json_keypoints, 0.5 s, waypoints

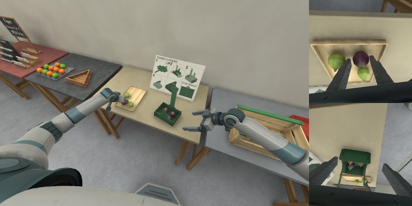R 571 -116 917, 28 60 -75, -91 41 -1, 128. L 702 405 835, 56 0 -83, 0 100 0, 53. Base. Head 13 49. Camera 131 17 1555, 64 14 -76, 22 -98 0
{"right": {"points": [537.7, -188.1, 1006.5, 638.5, -145.8, 917.7, 503.9, -85.5, 916.2]}, "left": {"points": [635.4, 405.0, 935.2, 702.1, 441.5, 835.4, 702.4, 368.7, 835.6]}, "base": [0.0, 0.0, 0.000], "head": [0.219, 0.854]}

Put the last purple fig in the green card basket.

{"right": {"points": [537.9, -188.2, 1006.3, 638.9, -145.9, 917.5, 503.9, -85.3, 916.1]}, "left": {"points": [634.7, 405.0, 935.1, 701.8, 437.1, 835.7, 702.1, 373.3, 835.8]}}
